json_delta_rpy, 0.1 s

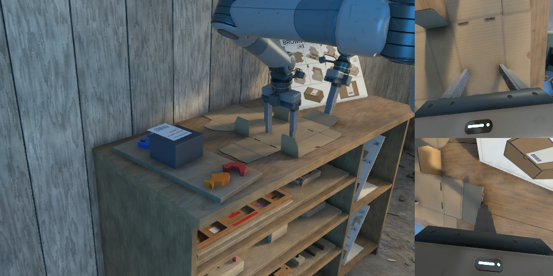R 653 -297 20, -5 29 -95, 16 -94 -30, 0. L 603 0 16, 2 -13 -99, -99 -17 0, 91. Base. Camera -346 960 583, 75 -52 -41, -56 -83 3

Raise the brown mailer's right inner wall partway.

{"right": {"position": {"x": -1.1, "y": 6.2, "z": 4.8}, "rotation": {"roll": 1.3, "pitch": 0.3, "yaw": 0.0}}, "left": {"grip": 0.72}, "base": {"forward": 0.1, "left": -0.2, "turn_left": -0.1}}
